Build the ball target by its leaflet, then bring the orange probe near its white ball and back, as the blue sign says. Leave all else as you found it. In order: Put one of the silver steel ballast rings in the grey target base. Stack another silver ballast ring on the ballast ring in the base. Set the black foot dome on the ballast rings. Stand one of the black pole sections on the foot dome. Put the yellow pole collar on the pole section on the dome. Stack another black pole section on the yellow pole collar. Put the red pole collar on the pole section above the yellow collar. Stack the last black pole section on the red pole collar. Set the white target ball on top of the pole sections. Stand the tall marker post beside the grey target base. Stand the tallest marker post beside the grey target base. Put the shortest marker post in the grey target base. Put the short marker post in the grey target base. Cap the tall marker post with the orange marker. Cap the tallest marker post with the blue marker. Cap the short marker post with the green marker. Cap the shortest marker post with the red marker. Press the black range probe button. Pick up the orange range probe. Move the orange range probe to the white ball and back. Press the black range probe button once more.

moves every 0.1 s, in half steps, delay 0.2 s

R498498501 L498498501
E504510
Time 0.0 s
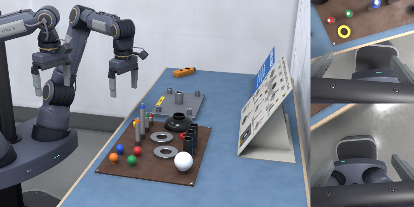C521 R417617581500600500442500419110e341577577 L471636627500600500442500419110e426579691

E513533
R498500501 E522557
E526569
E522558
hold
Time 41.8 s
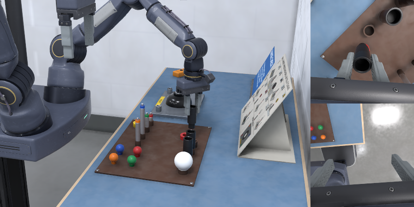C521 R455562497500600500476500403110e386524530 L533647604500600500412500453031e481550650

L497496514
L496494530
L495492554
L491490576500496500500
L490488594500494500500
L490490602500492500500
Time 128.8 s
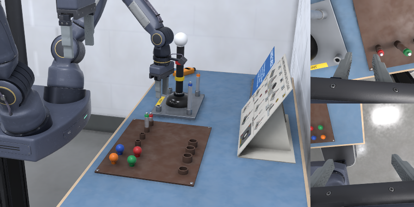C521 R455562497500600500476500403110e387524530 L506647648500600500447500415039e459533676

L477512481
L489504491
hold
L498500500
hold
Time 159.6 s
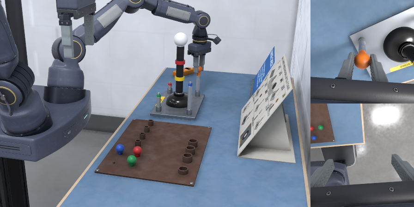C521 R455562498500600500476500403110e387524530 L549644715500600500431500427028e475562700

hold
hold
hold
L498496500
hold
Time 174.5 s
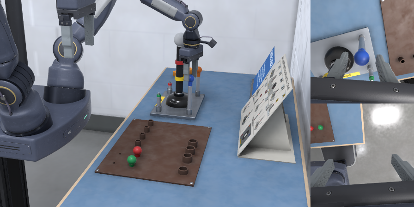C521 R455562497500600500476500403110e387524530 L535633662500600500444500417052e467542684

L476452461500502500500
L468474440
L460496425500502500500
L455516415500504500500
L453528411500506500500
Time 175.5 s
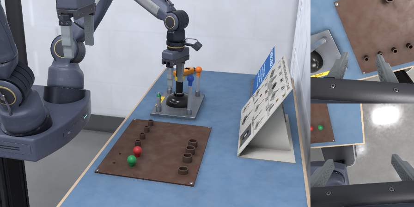C521 R455562497500600500476500403110e387524530 L517629627500600500439501421052e463535673

L453542415500508500500
L453540415498508500500
L453540413498506500500
L451536411500506500500
L451534409500506500500
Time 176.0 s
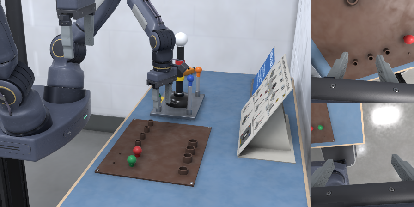C521 R455562497500600500476500403110e387524530 L505641604500600500434500425052e470538661

L451532409498506500500
L451532413498504500500
L451534415498504500500
L453536417e508534426
L455536421500502500500
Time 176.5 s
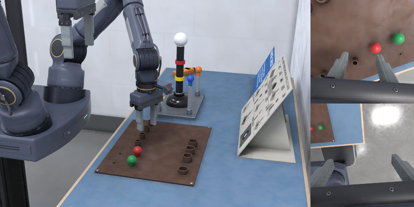C521 R455562497500600500476500403110e387524530 L492651579500600500430500428052e474544641

L458530429500502500500
L469520450
L482510469
L493502488
L496500498
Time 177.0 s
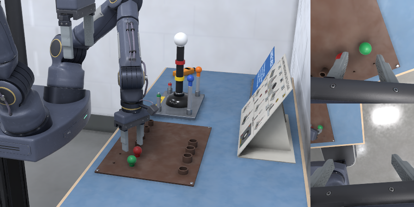C521 R455562497500600500476500403110e387524530 L481659561500600501429501429052e474551623

hold
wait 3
L500498504
hold
L500498504
hold
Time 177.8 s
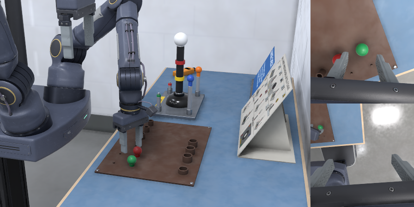C521 R455562497500600500476500403110e387524530 L481659560500600500429500429052e474552621

hold
hold
L498510502
L500524502
L500542502
L500554502
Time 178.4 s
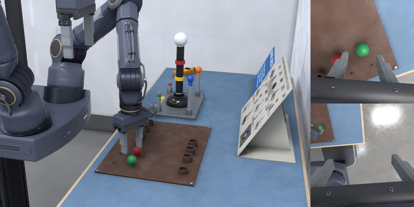C521 R455562497500600500476500403110e387524530 L481661560500600500429500429052e474552621

L498548502
L498532502
L500514502
hold
hold
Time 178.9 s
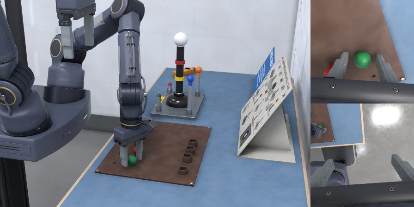C521 R455562497500600500476500403110e387524530 L481672560500600501429501429052e476558616

L498498502498500500466
hold
L500498502500500500500
hold
hold
hold
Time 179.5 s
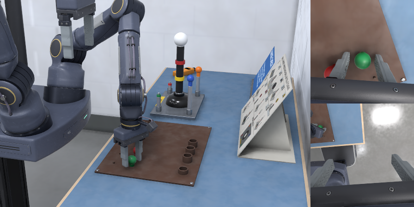C521 R455562497500600500476500403110e387524530 L481672560500600500429500429040e476559616

L498498502
L498492502
L498482502
L500470504
L500462508
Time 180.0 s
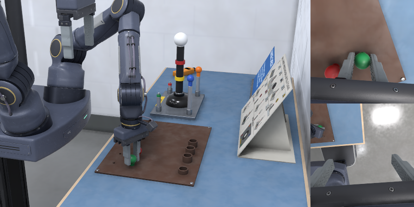C521 R455562497500600500476500403110e387524530 L481671560500600500429500429028e476558616

L503460518
L502462526
L502472526
L501484520
L501494512
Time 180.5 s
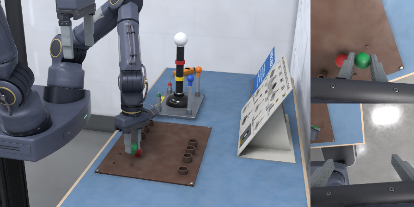C521 R455562497500600500476500403110e387524530 L482662564500600500429500429028e474552622

hold
hold
hold
L501492514
L502486530
L509480557e505480550
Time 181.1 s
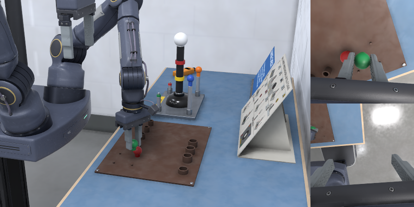C521 R455562497500600500476500403110e387524530 L482661566500600500429500429028e474550625

L513474581
L518474599
L518480605
L519482609
L519484609
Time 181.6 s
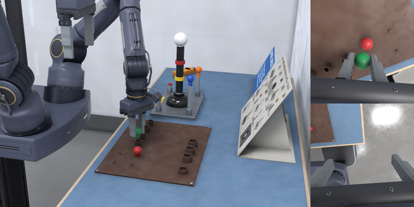C521 R455562497500600500476500403110e387524530 L485655582500600500429500429028e474544640

L519482609
L518482607
L520480607502498500500
L520480607
L521478611
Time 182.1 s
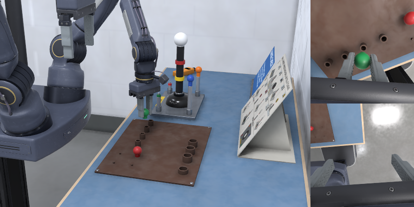C521 R455562497500600500476500403110e387524530 L491651612500600499429500429028e468537663

L520478607
L521478609
L522478607500498500500
L522480605
L520484607
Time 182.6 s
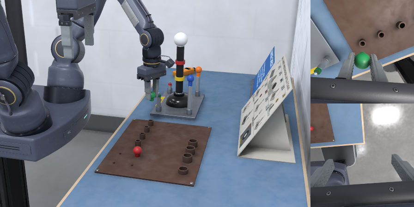C521 R455562497500600500476500403110e387524530 L497645641500600500430500429028e455532680

L518494595
L515502581
L511510551
L505514524e507510512
L500510508
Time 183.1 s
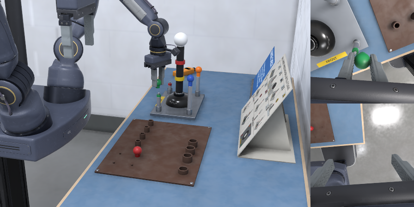C521 R455562497500600500476500403110e387524530 L503643667500600499430499428028e448531687

hold
hold
hold
hold
hold
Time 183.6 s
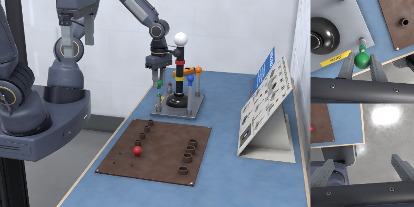C521 R455562497500600500476500403110e387524530 L504645671500600500430500428028e449533689

hold
L498498498
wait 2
L498500500
hold
L498504500
L498510500
L498516500
L498520500
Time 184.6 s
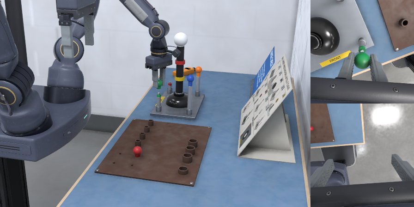C521 R455562497500600500476500403110e387524530 L504645670500600500430500428028e449533689

L500522500
L498522500
L498518500
L498514502
L498512500
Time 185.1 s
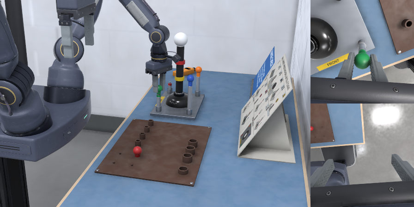C521 R455562497500600500476500403110e387524530 L504651670500600500430500428028e453535689

hold
L496508500
L496502500
L496496500
L496490500
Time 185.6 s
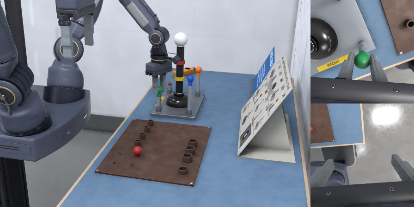C521 R455562497500600500476500403110e387524530 L504652670501600500430501428028e454535689

L496488500
hold
hold
hold
L498502500
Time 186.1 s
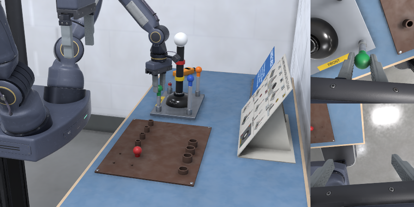C521 R455562498500600500476500403110e387524530 L504650670501600500430501428028e453535689

L498506500
L496508500
L496508500500500500524
hold
L498502500
hold
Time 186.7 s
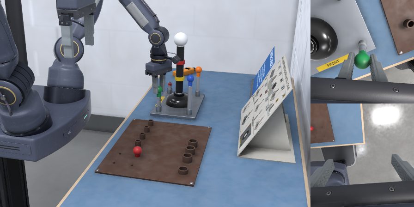C521 R455562498500600500476500403110e387524530 L504652670501600500430500428028e454535689

hold
L498498500
hold
hold
hold
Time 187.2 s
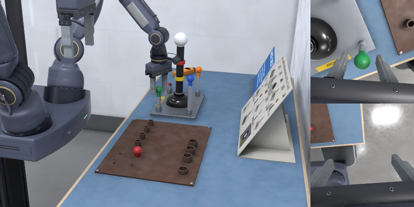C521 R455562497500600500476500403110e387524530 L503652670500600500430500428052e454535689

L500486500
L498470500
L496448496
L497432488
L496434470
L493448451
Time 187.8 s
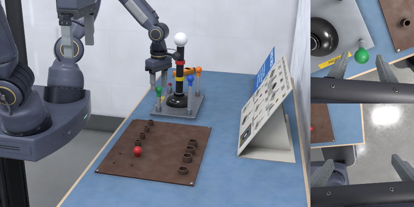C521 R455562498500600500476500403110e387524530 L503646670500600500430500428052e450533688

L488470429
L485488411
L484508403
L482522399
L480530399
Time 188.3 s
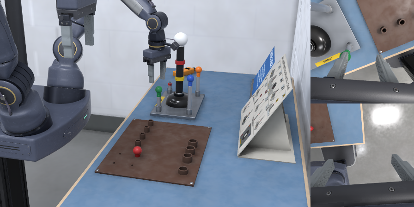C521 R455562497500600500476500403110e387524530 L501635654500600500430500428052e446529685

L480532401
L478536400
L478538402e561524448
L478536402498498500500
L478532402
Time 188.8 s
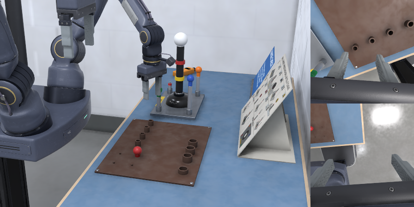C521 R455562497500600500476500403110e387524530 L496643627500600501430501428052e459533674

L476530400
L476526402
L478526402
L480528405
L479528409
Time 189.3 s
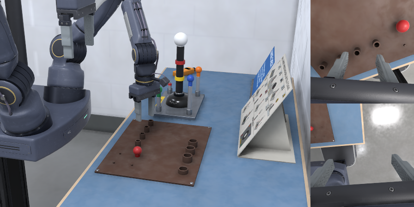C521 R455562497500600500476500403110e387524530 L491651603500600500431500428052e472540654

L481524423
L485516445
L490510465
L495504484
hold
